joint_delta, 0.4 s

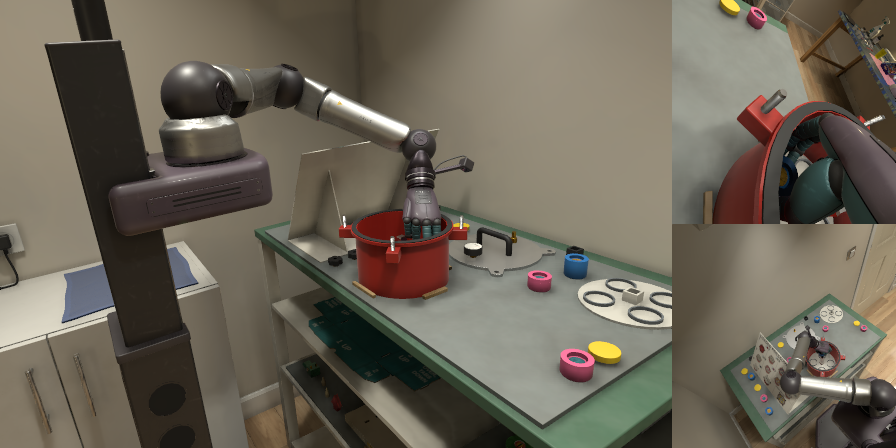R joints -41 91 -65 92 51 62 92, 466 -113 71, -3 2 -100, -57 -82 0, 37, tips 15 20 124, 24 72 125, 7 72 125, -10 43 56, -22 42 51. Torso joints 878. Base. Camera -138 -818 471, 45 83 -33, 86 -50 -8

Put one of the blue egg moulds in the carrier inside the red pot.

R503512511492507490507485t501511498i500494499m500495498r500500500l501499500 B500500500
